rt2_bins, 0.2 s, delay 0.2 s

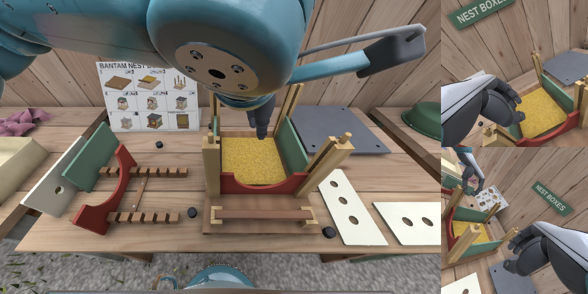R 356 -400 370, 21 14 -97, 80 55 25, 23, tips 15 28 124, 24 66 126, 6 66 126. L 369 -72 311, 7 -29 -95, -100 -7 -5, 17, tips 15 -31 125, 24 -62 126, 7 -63 125. Base. Head 0 48. Camera 153 0 494, 67 0 -74, 0 -100 0

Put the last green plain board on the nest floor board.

0 128 128 128 128 128 128 194 128 128 128 128 128 128 128 128 128 137 162 125 132 132 153 212 128 128 128 128 128 128 128 128 128 128 128 128 128 128
